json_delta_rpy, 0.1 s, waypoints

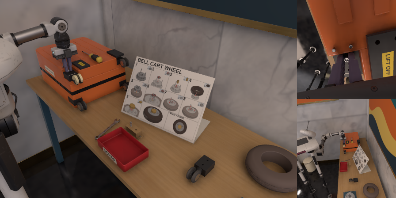R 761 123 209, 0 -1 -100, 88 -48 0, 10. Base. Camera -142 -635 745, 79 28 -55, 33 -94 0

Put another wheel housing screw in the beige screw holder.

{"arm": {"position": {"x": 0.1, "y": 0.1, "z": 1.5}, "rotation": {"roll": 0.2, "pitch": 0.0, "yaw": -0.3}, "grip": 0.00}, "base": {"forward": 0.0, "left": -0.3, "turn_left": 0.0}}
